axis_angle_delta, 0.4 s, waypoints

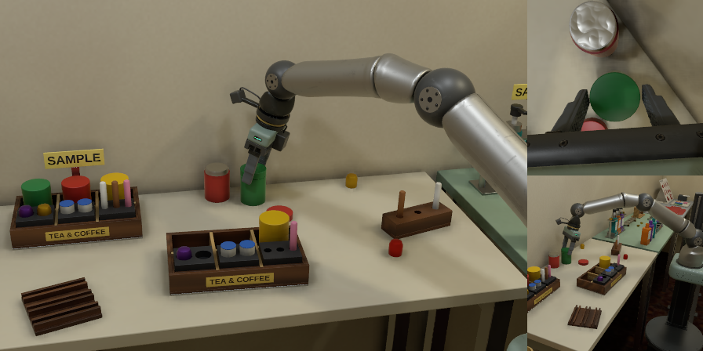R 433 -630 893, 23 -16 -96, -57 -82 0, 65. Camera 745 754 1573, -21 -87 -44, -97 23 2

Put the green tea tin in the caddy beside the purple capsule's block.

position: 0.0 0.0 1.9; rotation: 0.43 0.90 -0.03 0.1
